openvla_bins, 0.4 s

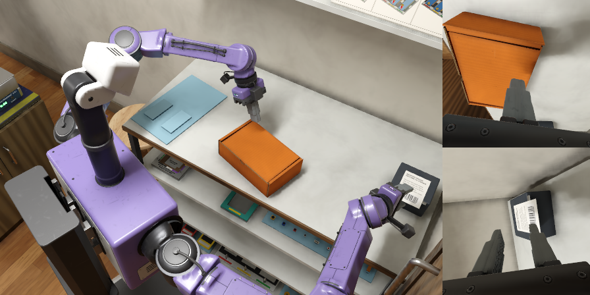R 496 132 1168, 72 -13 68, -24 87 43, 40. L 110 -97 1374, 25 81 53, 75 -51 42, 0. Base. Camera 1131, 0 -64 -77

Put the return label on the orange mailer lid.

140 144 163 128 132 133 109 128 128 128 128 128 128 0 128 128 128
